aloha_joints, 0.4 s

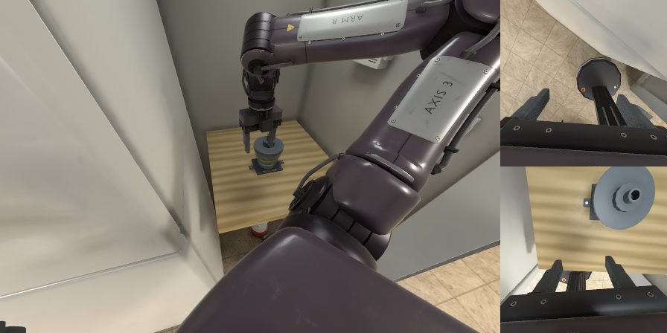R joints 19 134 -12 122 -74 41 148, 322 -428 206, 0 0 -100, -54 -84 0, 70. L joints 163 40 -118 129 -75 56 162, 321 146 269, 0 0 -100, -18 -98 0, 110. Torso joints 736. Base. Head -54 45. Camera 101 -68 530, 41 -58 -70, -81 -58 0
[2.842, 0.690, -2.055, 2.245, -1.311, 0.972, 2.835, 1.00, 0.326, 2.341, -0.208, 2.130, -1.297, 0.710, 2.583, 0.63, 0.736, 0.000, 0.000, 0.000, -0.950, 0.777]

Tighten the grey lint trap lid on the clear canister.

done
